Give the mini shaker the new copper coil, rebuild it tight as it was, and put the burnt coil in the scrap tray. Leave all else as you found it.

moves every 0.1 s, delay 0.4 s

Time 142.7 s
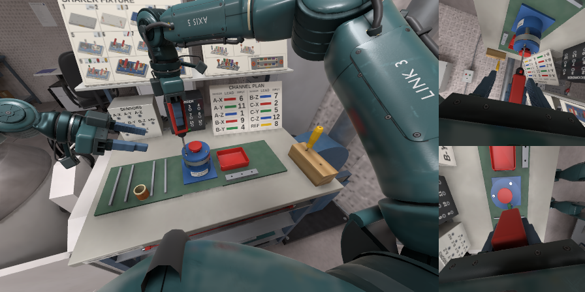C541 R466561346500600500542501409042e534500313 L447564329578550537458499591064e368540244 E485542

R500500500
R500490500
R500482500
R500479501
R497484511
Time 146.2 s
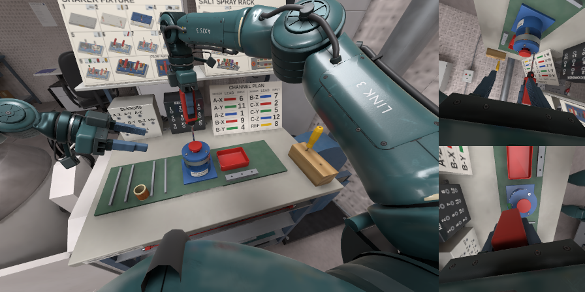C541 R471562365499600500542501409042e530509317 L447564329578550537458499591064e368540244 E485542

hold
hold
hold
hold
R500511501499500499500
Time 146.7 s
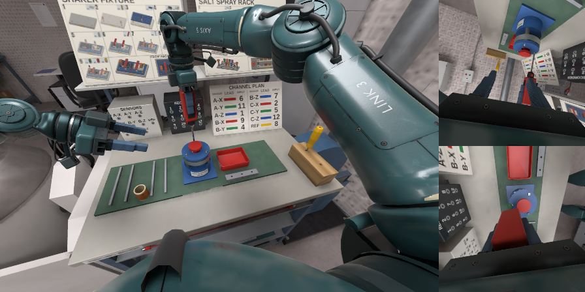C541 R471561365499600501542501409042e530509317 L447564329578550537458499591064e368540244 E485542

R500511501
hold
hold
R500511500
hold
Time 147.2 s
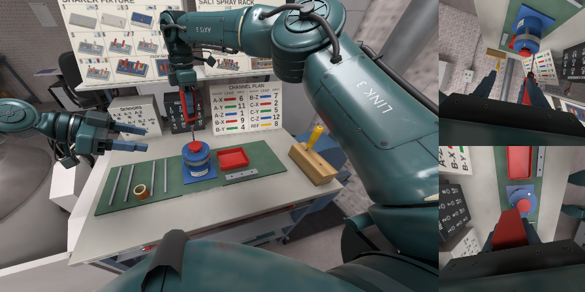C541 R471561365499600500542501409042e530509317 L447564329578550537458499591064e368540244 E485542

hold
R500511501
hold
hold
hold
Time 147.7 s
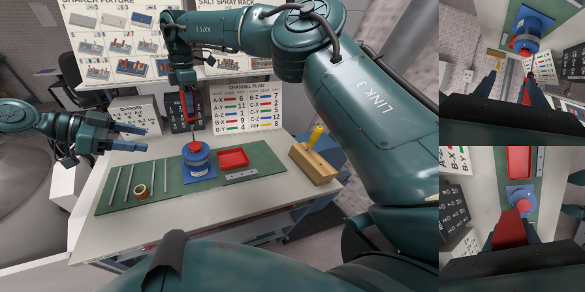C541 R471561365499600501542501409042e530509317 L447564329578550537458499591064e368540244 E485542

hold
hold
hold
R500501500
R500491500
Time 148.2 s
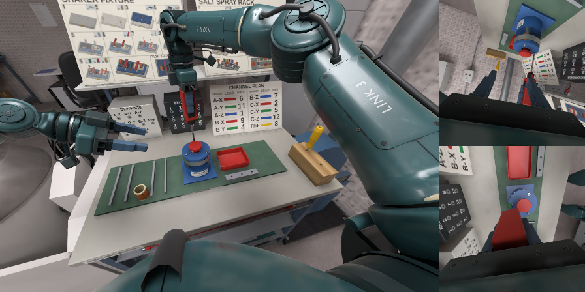C541 R471561365499600500542501409042e530509317 L447564329578550537458499591064e368540244 E485542

R500482500
R502478499
R511484496
R522490493e528480498
R528492483
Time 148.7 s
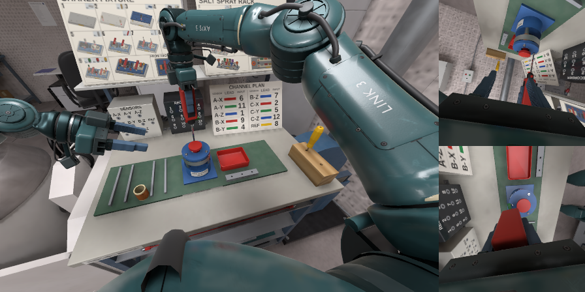C541 R471560365500600500542500409042e529508316 L447564329578550537458500591064e368540243 E485542

R527493472
R519495471
R509498477
R502500487
hold
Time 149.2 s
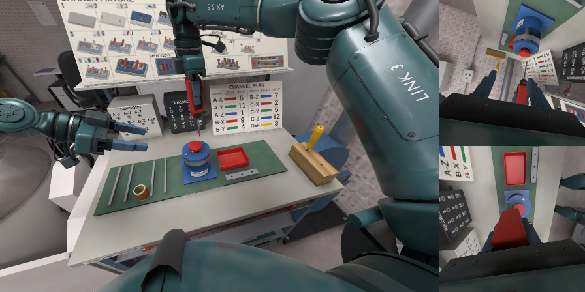C541 R479552361500600500542500409042e539500314 L447564329578550537458500591064e368540243 E485542

R500499499
hold
R500501500
R500509501
R500518501
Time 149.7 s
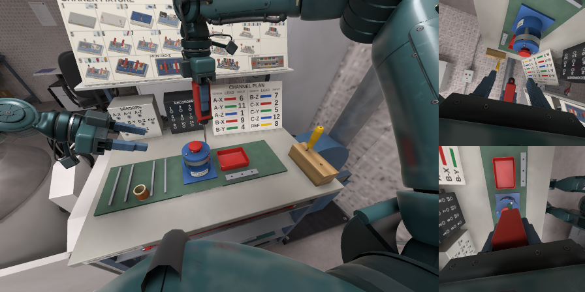C541 R485552351500600500542500409042e549495312 L447564329578550537458500591064e368540244 E485542

R500519501
R500515500
R500509499
R501507499
R500506500
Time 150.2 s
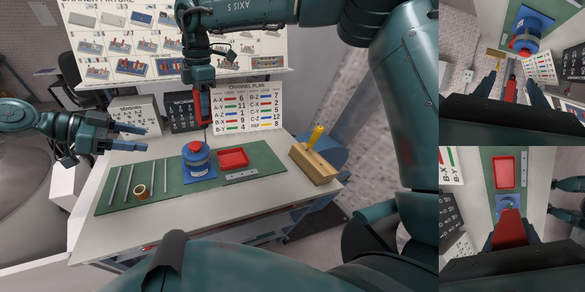C541 R485557351500600500542500409042e550496313 L447564329578550537458499591064e368540244 E485542

R500506500
R500507500
R500508500
hold
R501509501
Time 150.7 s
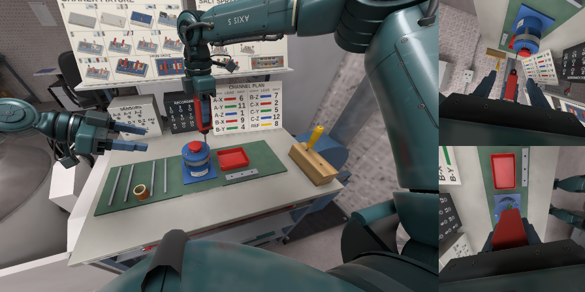C541 R485562351500600500542500409042e550498314 L447564329578550537458499591064e368540244 E485542

hold
hold
hold
hold
R500509500
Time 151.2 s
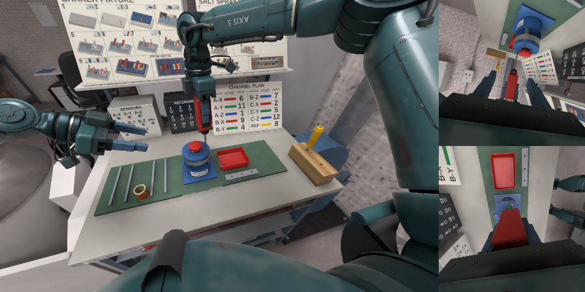C541 R485562352500600500542500409042e550498315 L447564329578550537458499591064e368540244 E485542

hold
hold
hold
hold
hold
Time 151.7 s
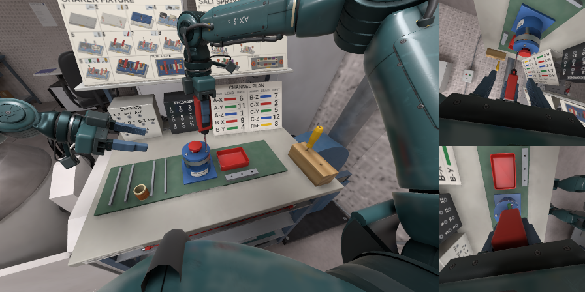C541 R485562352500600500542500409042e550498315 L447564329578550537458499591064e368540244 E485542

hold
R501510501
hold
R500510501
hold
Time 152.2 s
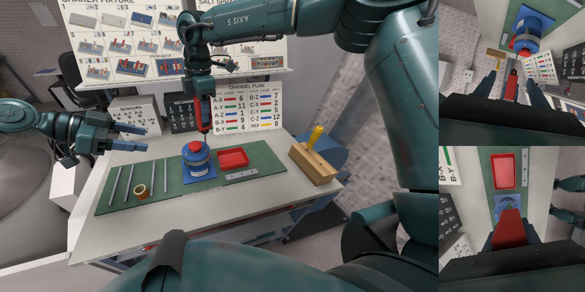C541 R485561352500600500542500409042e550498315 L447564329578550537458499591064e368540244 E485542

hold
hold
hold
hold
R501511501
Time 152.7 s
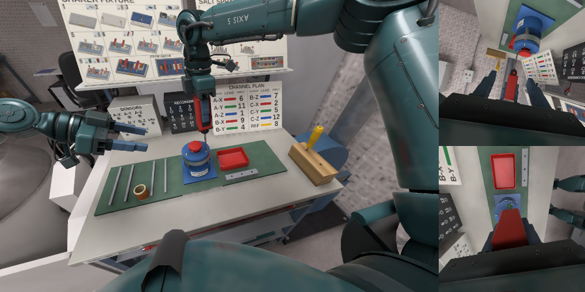C541 R485561352500600500542500409042e550498315 L447564329578550537458499591064e368540244 E485542

hold
hold
hold
R500510501
hold
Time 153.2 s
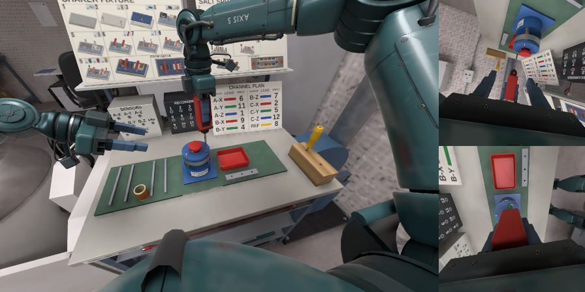C541 R485561352500600500542500409042e550498314 L447564329578550537458499591064e368540244 E485542

hold
hold
hold
R500501500
R501491500
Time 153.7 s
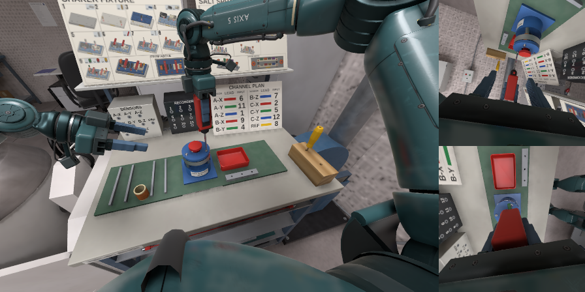C541 R485561352500600500542500409042e550498314 L447564329578550537458499591064e368540244 E485542

R500483500
R502478499
R508481499 L500500499
R518487500500499500500
R533496499500496500500
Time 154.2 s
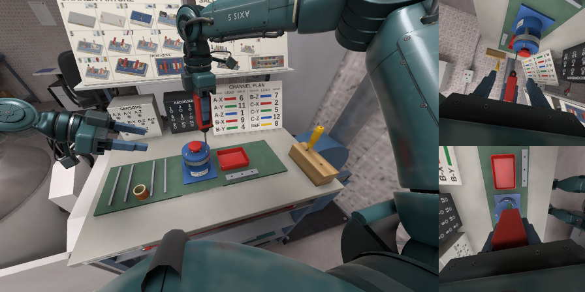C541 R485559351500600500542500409042e550497313 L447564329578550537458500591064e368540243 E485542

R545502498500492500500
R551504498500483500500e546502493
R551504499500475500500e546506492
R550505498500466500500e546511492
R550505498500459500500e545515491
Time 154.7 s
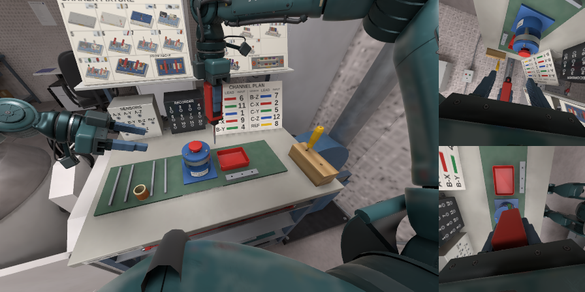C541 R499553351500600500548500412042e563495311 L447564329578550537458499591064e368540243 E485542

R550505498500456500500e543518490
R549504499500455500500e540520488
R549505499499455500500e537521486
R550505498500454500500e536522484 L501500501
R551505498500454500500e534522482 L508499507498499504500
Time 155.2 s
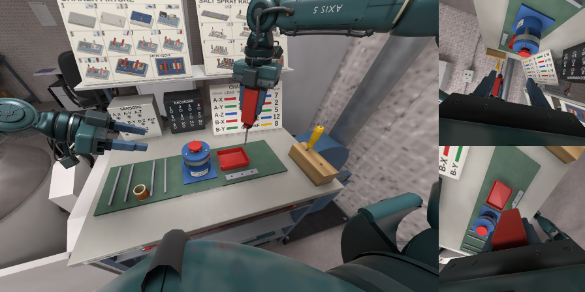C541 R524555350500600500588501453042e584499307 L447564329578550537458499591064e368540243 E485542

R551504498500454500500e530521481 L517499515496497509500
R550505499500454500500 L525500522492494516500
R550505499500454500500 L528502527488491523500
R550505499500454500500 L529506529486490526500e546453555
R550505499500454500500 L528513528485490526500e557458554
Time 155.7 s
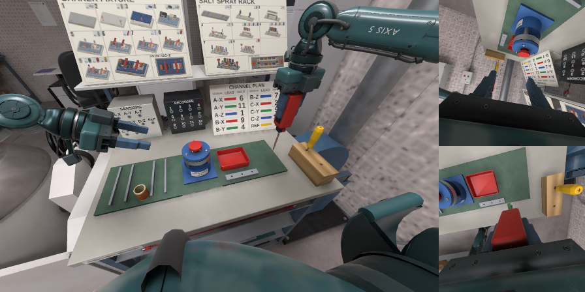C541 R555558350500600500590500544042e608513297 L451563333574556537456500590064e370537249 E485542

R550505498500455500500 L525523525485489525500e564471550
R549505498500457500500 L522531521484489524500e568486545
R548505499500463500500 L518535517482490523500e572499541
R545507499500470500500 L516535514483491521500e572510534
R531513499500479500500 L513529511487493516500
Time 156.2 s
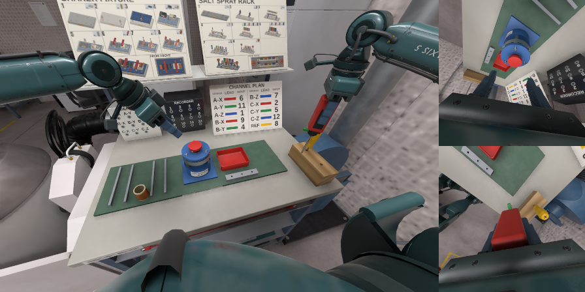C541 R582562349500600500524500597042e619526286 L466569347535590526441500581064e397516278 E485542

R514516499500487500500 L510520507491495510500
R503510500 L505510503
L501504500499500501500
hold
hold
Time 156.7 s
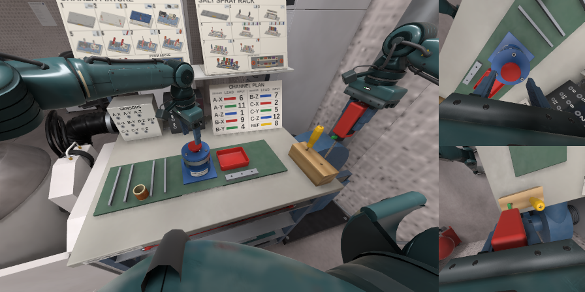C541 R602567349500600500477500597042e623532279 L474584354502600503430499572064e426519292 E485542

hold
hold
R500509500 L500512500500499500500
R501520500 L501523500
R501522500 L501526500
R500518500 L500520500
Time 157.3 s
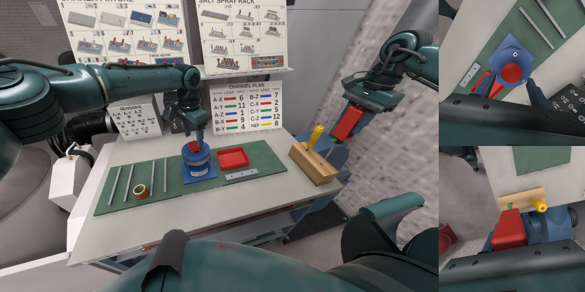C541 R602569349500600500474500597042e624533279 L475586355500600500430500571064e432522294 E485542

R500521499 L499511500
R500525499
R500525500
R501521500
R501514499
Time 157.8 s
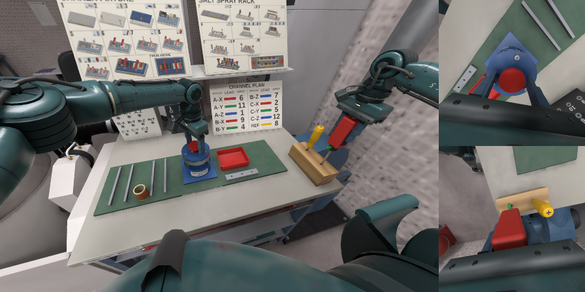C541 R602579349500600500474500597042e625536278 L475596355499600500429500571064e432527295 E485542

R501508499
hold
hold
hold
R500500500500500499520 L500500500500499500460
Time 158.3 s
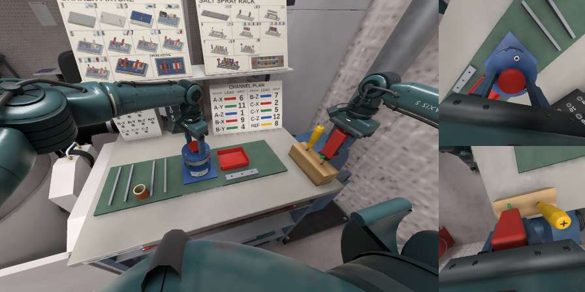C541 R602590349499600500474500597042e625538276 L475597355499600500429500571064e432528295 E485542

L500500500500499500460
L501500500500500500460
R500500500 L501500500500500500460
L500500500500500500490
L500500500500500500490
L500500500500500500490
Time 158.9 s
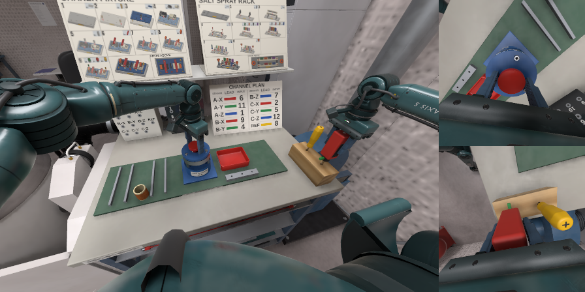C541 R602591349499600500474500597052e625538276 L475596355499600500428500570053e432528296 E485542

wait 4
L500497500
L500494500e500493498
L500493500
L501493500
L500494500
hold
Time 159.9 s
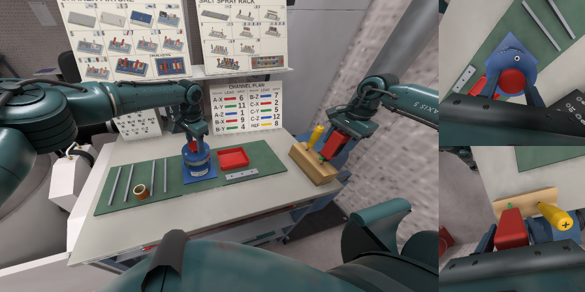C541 R602591349500600500474500597062e625538276 L475596355499600500429500570050e432527295 E485542

L500495500
hold
hold
R500487500 L500488499
R500472500 L500477499
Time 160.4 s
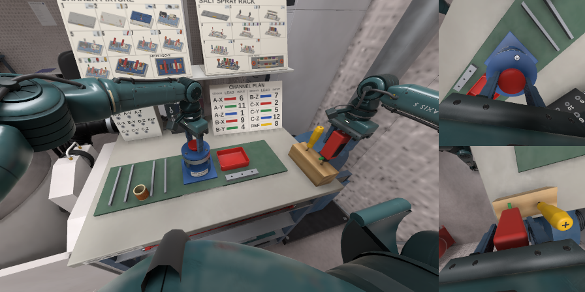C541 R603591349500600500474500597062e625538276 L475595355499600500429500570050e432526295 E485542

R500459500 L500471499
R498454499 L498472498
R485460500 L489473495
R469472501 L478476489e476481490
R457488502500502500500 L465485482e462482485
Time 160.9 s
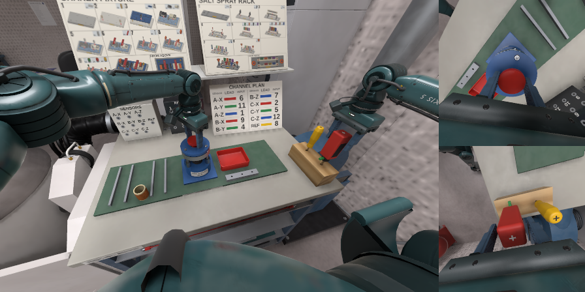C541 R602580349500600500474500597062e625537277 L475587355499600500429499570050e432522294 E485542

R451501502500504501500 L458494477e455487482
R448508502499505501500 L454499476e454491479
R448509502499506502500 L455499476e457493477
R448508502500507502500 L455498476e459495474
R448508502500507502500e481485521 L454498476e461497472
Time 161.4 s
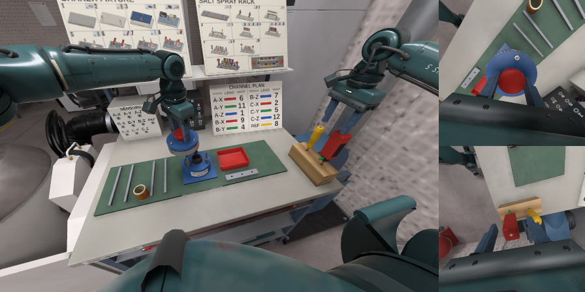C541 R588568349499600500476500597062e622531283 L464578349500600501429499570050e422516290 E485542

R448507502500507503500e479485522 L455498476e464499471
R448507502500508503500e477487523 L455498476e465500469
R449508502500508502500e475489524 L456498476e468502467
R448508502501508502500e471490524 L455499476e470504466
R447507503501508503500e469492523 L454498476e473505465
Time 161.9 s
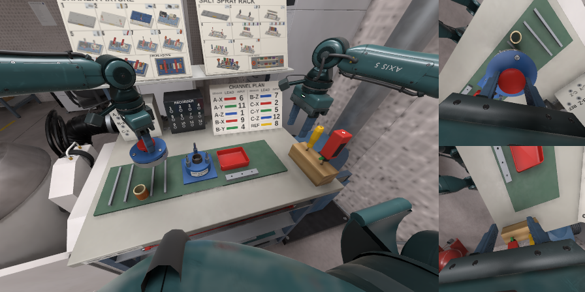C541 R559573351497600499488500599062e614523294 L439578336499600501429499570050e398512277 E485542

R448507503500507503500e468493522 L455498477e476506465
R449508503500507502500 L456498476e478508465
R449508502501507502500 L455498476499500500500e480509464
R448508502501507503500 L455498476e483510465
R448509503501508503500 L455498477500500500500e486511466
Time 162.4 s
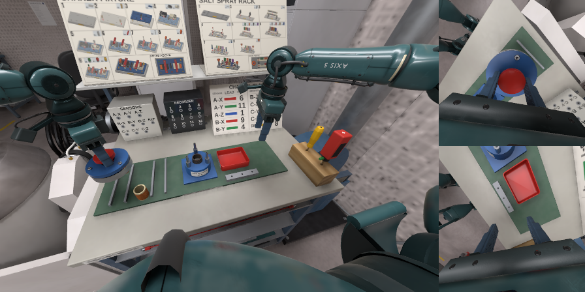C541 R530577352493600500503500600062e598517308 L414579322499600501429499570050e380514258 E485542

R450510503501508502500 L457498477e488513467
R450511503501506502500 L459497478e491511470
R450513503501505502500 L466497483
R453513503501505502500 L477498488
R463510502 L489498494
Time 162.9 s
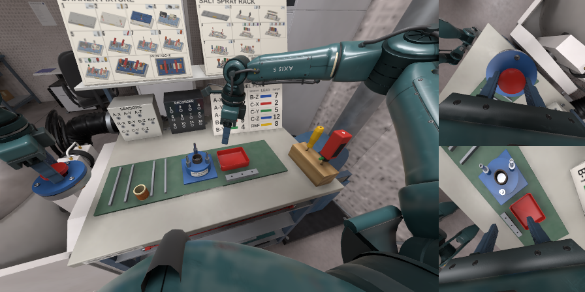C541 R498583353489599502519500598062e572515320 L386579308500600500429499570050e368521235 E485542

R475507501500501501500
R488504501
R497501501
R500500500501500500500
hold
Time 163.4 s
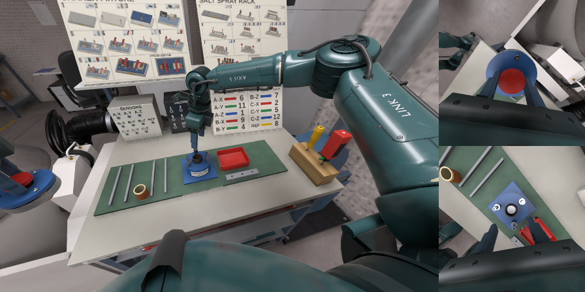C541 R476589354487599503526500597062e552520324 L375579302499600500429499570050e367525227 E485542

hold
R501499500
hold
R502499500 L501497500
R502499500
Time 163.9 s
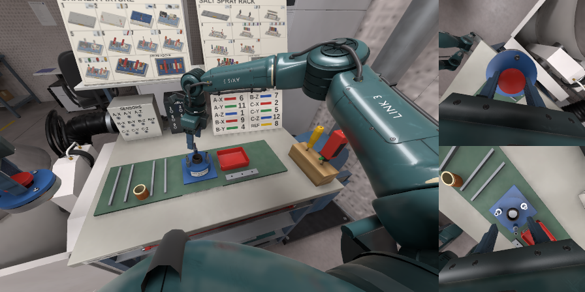C541 R474589354487599504526500597062e551520324 L375579302499600500429499570050e367525228 E485542

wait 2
R501512499
R502525498
R502533498
R502535499
R501535499
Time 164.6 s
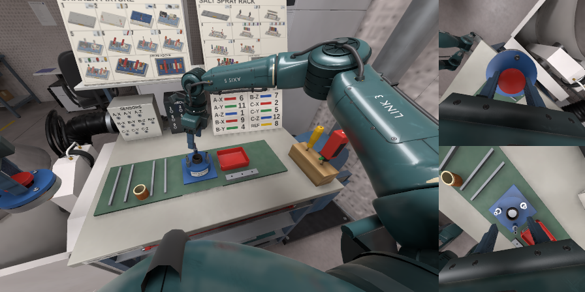C541 R475589354487599504526500597062e551520324 L375579302499600500429499570050e367525228 E485542

R500531500
R500523500
R501516500
R501508500
Re498498500
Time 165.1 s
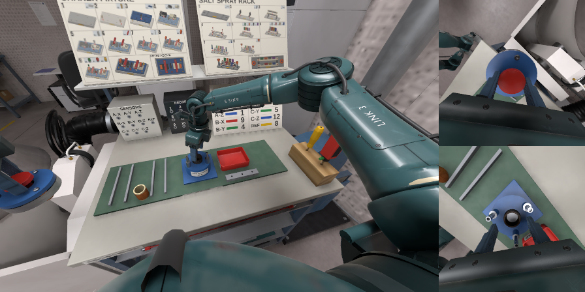C541 R476606354487599504526500597062e550528326 L375579302499600500429499570050e367525228 E485542

hold
hold
hold
hold
R500500500
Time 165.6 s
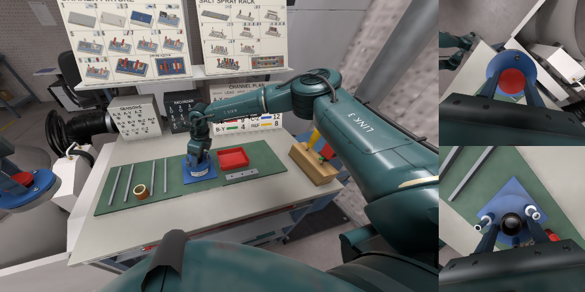C541 R476614354487599504526500597062e549532326 L375579302499600500429499570050e367525228 E485542

hold
R500500499
R500500499
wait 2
R500500500500500500460
R500500500500500500460
R500500500500500500460
R501499500500500500460
R501499500500500500460
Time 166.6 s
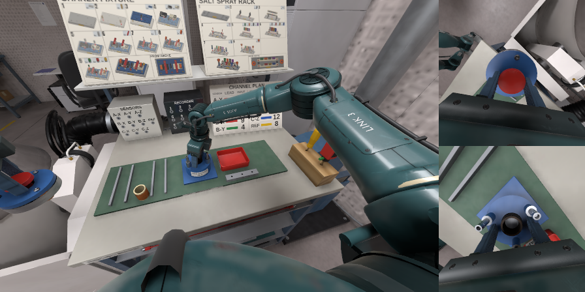C541 R475614354487599504526500597062e549532326 L375579302499600500429499570050e367525228 E485542

R500500500500500500490
R500495499500500500490
R500487499500500500490
R500479500
R501476500
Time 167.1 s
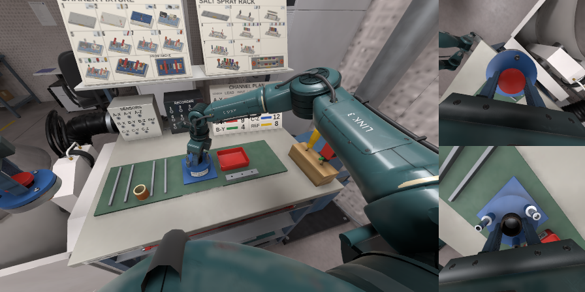C541 R475614354487599504526500597041e549532326 L375579302499600500429499570050e367525228 E485542

R501470500
R501462499
R509462502
R525470507
R538484510 L501497500
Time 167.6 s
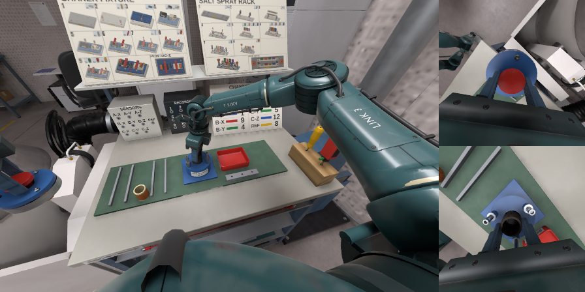C541 R475606354487599504526500597041e550528326 L375579302499600500429499570050e367525228 E485542

R546496513e537497495
R548507514e537502494
R546515513e533508495
R542524511e528512496
R536530510
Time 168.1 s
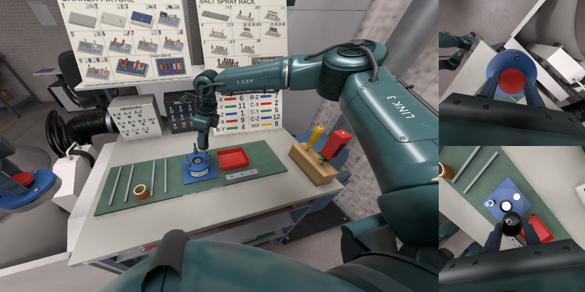C541 R488590357487599504526500597041e564520323 L375579302499600500429499570050e367525228 E485542

R527534507
R516536504
R507535502
R502532501
R501525500
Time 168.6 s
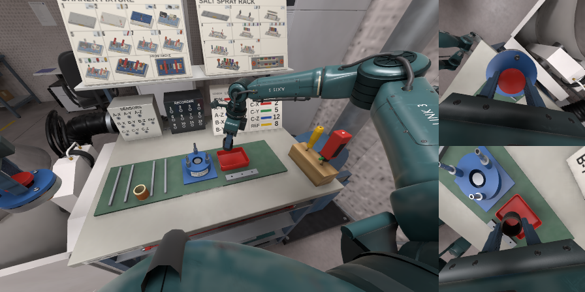C541 R509600363487599504526500597041e577525321 L375579302499600501429499570050e366525228 E485542

R501518499
R500510500
hold
hold
hold
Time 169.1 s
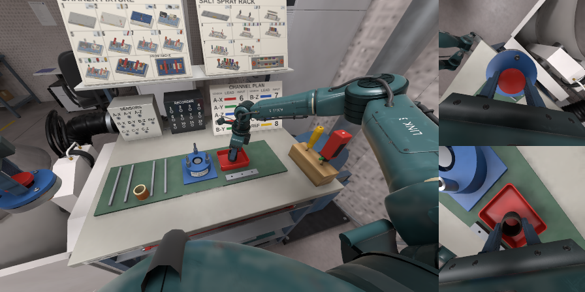C541 R513619365487599504526500597041e577535322 L375579302499600500429499570050e367525228 E485542

R501500499500500500517
hold
hold
hold
R500492500
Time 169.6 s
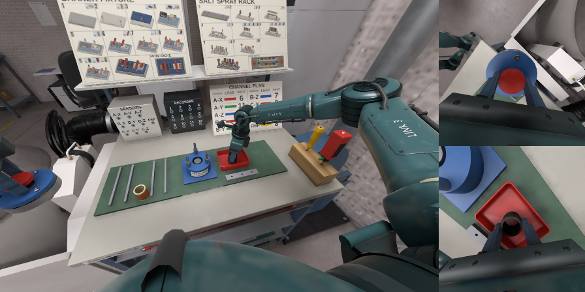C541 R513620365487599504526500597042e577535323 L375579302499600500429499570050e367525228 E485542

R500480500
R496467498e502481497
R489458494e499477497
R479457489e493479499
R470463485e487480500
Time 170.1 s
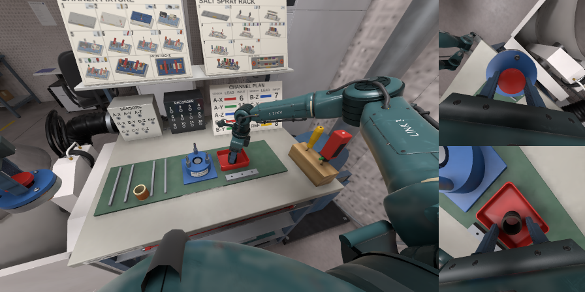C541 R513618365487599504526500597058e577535322 L375579302499600500429499570050e367525228 E485542

R463472481e477483503
R457481479e472487504
R454490477e467492505
R454496477e465495504
R453499477e462498503
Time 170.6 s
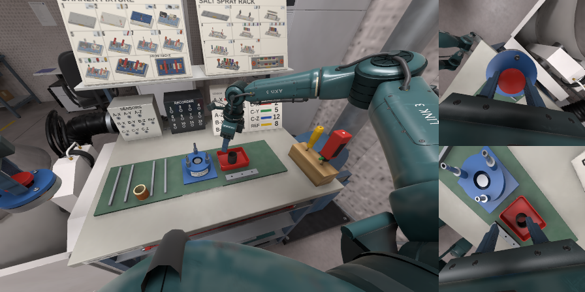C541 R502597359487599504526499597058e575524322 L375579302499600501429499570050e367524228 E485542

R454500477e462498501
R453500476
R453500477
R454500477
R454500477
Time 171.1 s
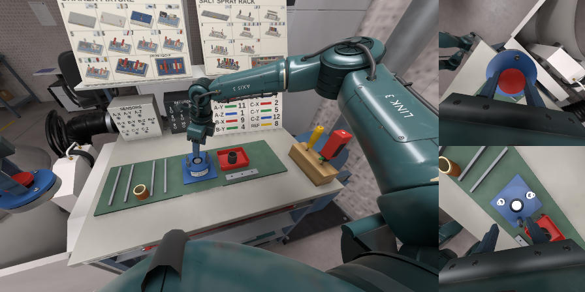C541 R477593347487599503526500597058e557519324 L375579302499600500429499570050e367525228 E485542

R454500477
R453499477
R455504477
R458514479
R466519483
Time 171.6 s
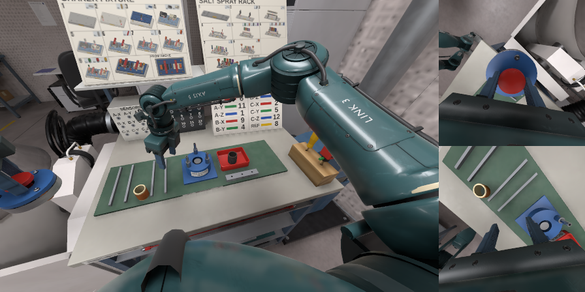C541 R451594334487599503526500597058e533521322 L375579302499600500429499570050e367525228 E485542

R479520490
R489516495
hold
R500501500
hold
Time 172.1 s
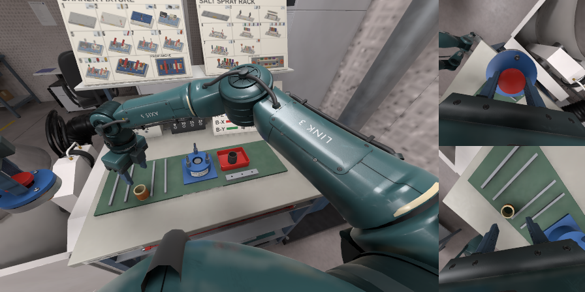C541 R429600322487599503526500597058e511528313 L375579302499600500429499570050e367525228 E485542

hold
R500512499
R500525497
R500533496
R500534497
R500529498
